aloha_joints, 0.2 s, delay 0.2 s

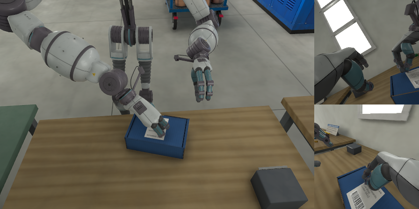R joints 90 13 -110 84 52 -20 72, 668 268 910, -18 43 -88, 83 55 10, 0, tips 19 53 149, 32 62 154, 5 62 153. L joints -13 33 9 127 -19 -26 54, 566 404 988, 75 8 -66, -65 -11 -75, 59, tips 21 -18 153, 30 -98 155, 5 -98 155. Torso joints 553. Base. Camera 1181 303 1542, -71 -8 -70, -10 99 -1
[-0.227, 0.568, 0.152, 2.211, -0.332, -0.449, 0.937, 0.50, 0.021, -0.018, 0.153, 0.030, -0.098, 0.155, 0.005, -0.098, 0.155, 1.562, 0.228, -1.918, 1.460, 0.916, -0.345, 1.250, 0.00, 0.019, 0.053, 0.149, 0.032, 0.062, 0.154, 0.005, 0.062, 0.153, 0.553, 0.000, 0.000, 0.000]

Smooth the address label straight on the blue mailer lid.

[-0.225, 0.570, 0.151, 2.208, -0.330, -0.448, 0.938, 0.50, 0.022, -0.018, 0.153, 0.030, -0.098, 0.155, 0.005, -0.098, 0.155, 1.547, 0.215, -1.931, 1.424, 0.921, -0.320, 1.238, 0.01, 0.019, 0.044, 0.152, 0.031, 0.067, 0.156, 0.005, 0.065, 0.155, 0.553, 0.000, 0.000, 0.000]
